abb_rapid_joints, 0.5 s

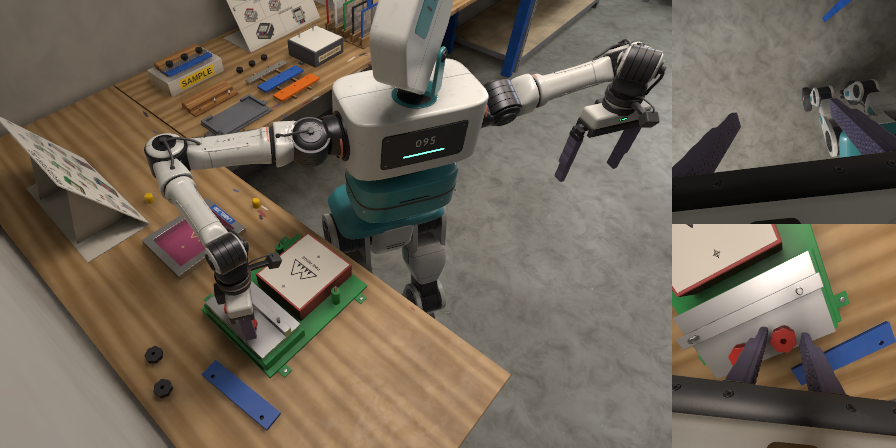R joints 66 99 -68 118 -87 87 112, 314 -469 83, 0 0 -100, 100 -5 0, 45. L joints 157 78 -117 123 123 -115 49, 279 349 289, 0 0 -100, 0 -100 0, 128. Torso joints 375. Base. Camera 888 -417 1026, -64 18 -75, 29 96 -2
T_ROB_R: MoveAbsJ [65.8,99.0,-67.9,117.7,-87.5,86.7,112.4], vmax, fine, tool0;
T_ROB_R: g_MoveTo 45.4;
T_ROB_L: MoveAbsJ [156.7,77.8,-116.8,122.6,123.4,-114.8,49.0], vmax, fine, tool0;
T_ROB_L: g_MoveTo 128.0;
Set_torso [374.7];
Set_base [0.0,0.0,0.0];

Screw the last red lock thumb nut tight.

T_ROB_R: MoveAbsJ [68.7,98.6,-70.6,117.8,-88.0,87.3,49.3], vmax, fine, tool0;
T_ROB_L: MoveAbsJ [156.7,77.9,-116.9,122.7,123.3,-114.8,49.0], vmax, fine, tool0;
